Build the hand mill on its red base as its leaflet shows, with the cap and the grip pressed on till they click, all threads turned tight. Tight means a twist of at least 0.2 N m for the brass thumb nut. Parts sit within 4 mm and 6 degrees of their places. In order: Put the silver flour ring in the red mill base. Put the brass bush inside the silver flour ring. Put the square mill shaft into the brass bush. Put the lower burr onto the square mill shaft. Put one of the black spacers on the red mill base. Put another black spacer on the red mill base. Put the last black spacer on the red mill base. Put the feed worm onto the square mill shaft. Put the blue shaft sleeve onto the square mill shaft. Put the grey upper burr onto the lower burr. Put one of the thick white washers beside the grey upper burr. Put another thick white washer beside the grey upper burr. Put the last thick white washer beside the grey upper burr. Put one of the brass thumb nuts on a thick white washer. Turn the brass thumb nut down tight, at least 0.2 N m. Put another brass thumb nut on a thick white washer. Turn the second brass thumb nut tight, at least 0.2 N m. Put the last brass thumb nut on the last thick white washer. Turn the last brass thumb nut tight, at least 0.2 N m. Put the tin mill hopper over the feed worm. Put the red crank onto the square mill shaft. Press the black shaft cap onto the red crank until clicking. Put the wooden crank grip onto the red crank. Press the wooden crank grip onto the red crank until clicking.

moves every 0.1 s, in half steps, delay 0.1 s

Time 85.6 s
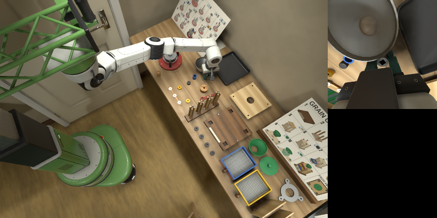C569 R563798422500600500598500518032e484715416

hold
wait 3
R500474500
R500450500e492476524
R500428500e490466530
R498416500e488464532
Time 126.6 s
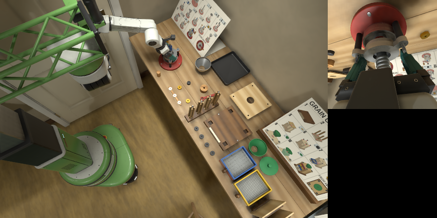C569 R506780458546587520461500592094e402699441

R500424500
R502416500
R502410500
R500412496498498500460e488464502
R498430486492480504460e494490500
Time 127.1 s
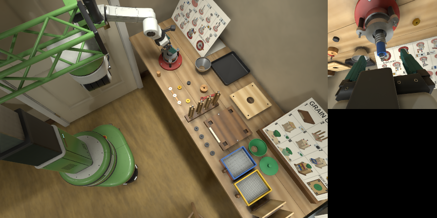C569 R506759458546587520461500592094e399687443

R498452474484458506460e512512502
R498470462478440508500e532512508
R496482454474426512460e548500516
R496486450474422512460e558500516
R498486448474420512466e562504514
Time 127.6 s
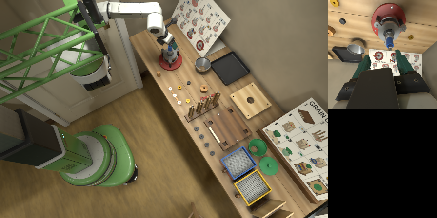C569 R505751448527594522418510556059e407688445

R498486446472420512500e560504512
R498486446472420512500
R496486446472422512500e550496508
R498486446472424512500e544498506
R498488454478436510500
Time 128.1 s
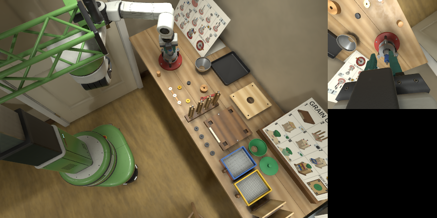C569 R504747434505600508401506485034e421689447

R500492464484452508500
R500494480490474504500
hold
hold
hold
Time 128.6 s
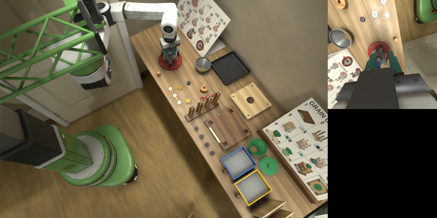C569 R504746429501600500407501463034e423691447

B501496505
B505484518
B510471532
B513464540
B513465539
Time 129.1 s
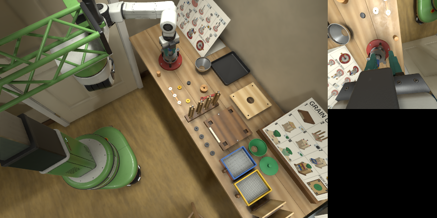C569 R503746433501600500411501455034e421691445

B509473530
B504487515
hold
hold
R500500498
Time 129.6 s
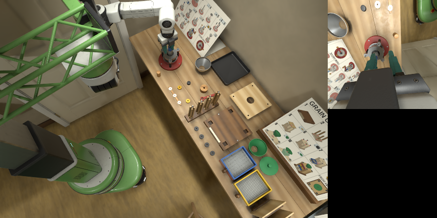C569 R501746436501600500413501450034e419691443

hold
hold
hold
R500520484
R502544466
R504568448
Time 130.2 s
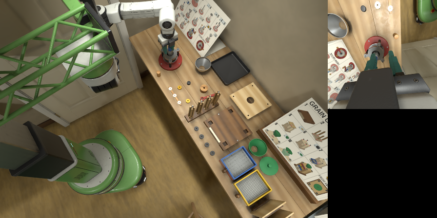C569 R501749434501600500413501450034e419694442

R504580436
R504588430
R502590430
R502590430e520552484
R504590432
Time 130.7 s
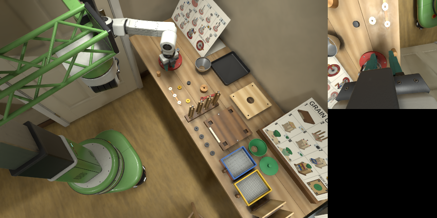C569 R502772417500600500413501450034e423709439

R504588434
R502584440
R502568462
R500550482
R500528494
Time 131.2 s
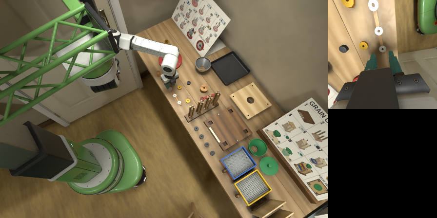C569 R503793403500600500413501450034e427721433

hold
hold
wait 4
R502500500
hold
hold
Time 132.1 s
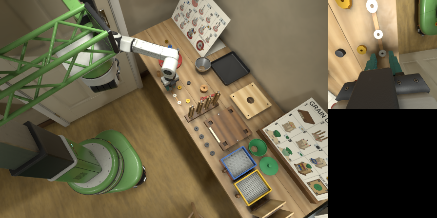C569 R504795403501600500413501450034e428722433

R500498500
R500500500
R498510500500500502500
R498520500
R500522500
R500518498
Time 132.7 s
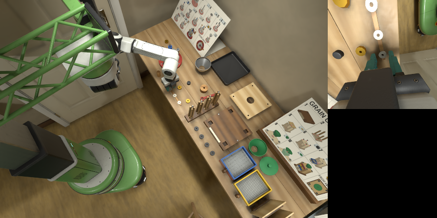C569 R503799403500600500413500450034e428723432

R500510500
hold
hold
R500500500500500500466
hold
hold
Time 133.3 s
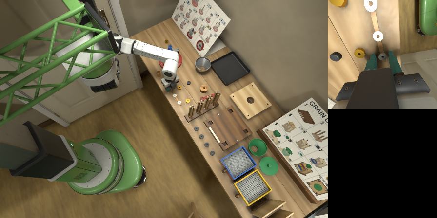C569 R503800403500600500413500450032e428724432

hold
hold
hold
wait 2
R500476500
R500452500
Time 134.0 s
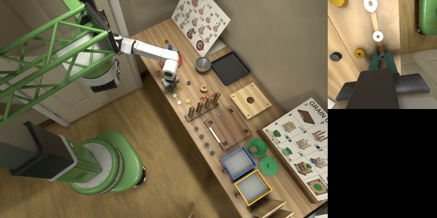C569 R503800403500600500413500450021e428723432

R498432500
R500420498
R500414500
R500416500
R500416506
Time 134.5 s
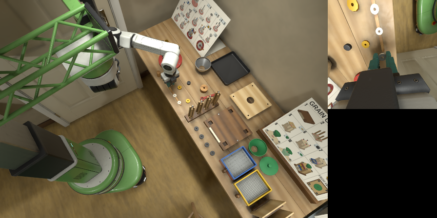C569 R503780403500600500413500450021e428715437

R498418514
R492426534500492500500
R488436558500482500500
R484458586498470500500
R479480606500462500500
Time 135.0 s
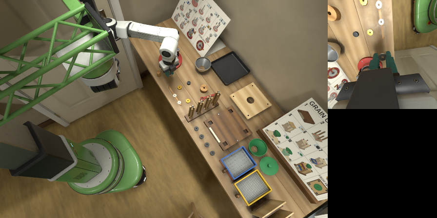C569 R502760412500600500418500443021e422705440

R475494616500460500500
R475498616500462500500e462486494
R477500616502462500500e474482498
R477502616502462500500
R477512614502460500500
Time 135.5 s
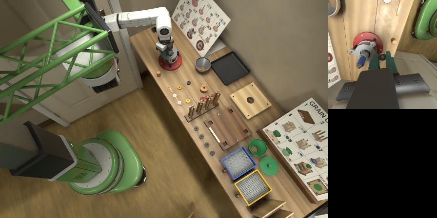C569 R496759443500600499444499417021e413702439

R477524606502460500500
R484546578502472500500
R490562550502488500500
R496562524
R500550508e508516496
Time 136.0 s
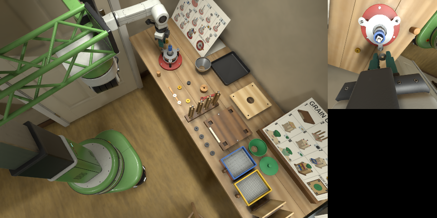C569 R491770464500600500465500406021e413707437

R502530502
hold
R500500498
hold
hold
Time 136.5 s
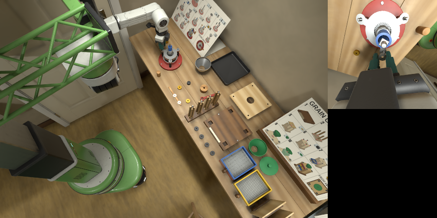C569 R491775465500600500465500406021e414708437

R498504498
R498506498
R498508500
R498508500
R500510498
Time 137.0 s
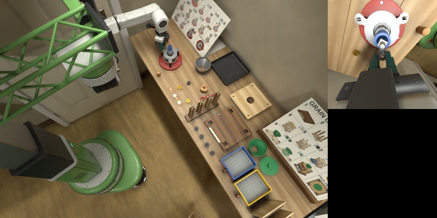C569 R491777465500600500465500406021e414709436

R500510498
R500506500
hold
hold
hold
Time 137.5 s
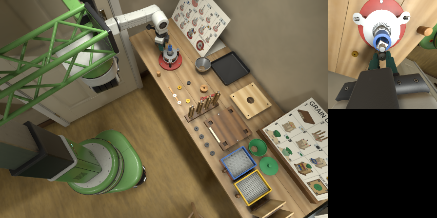C569 R491778465500600500465500406021e414710436

R500508500
R500514500
R500516498
R500514500
R500508500
hold
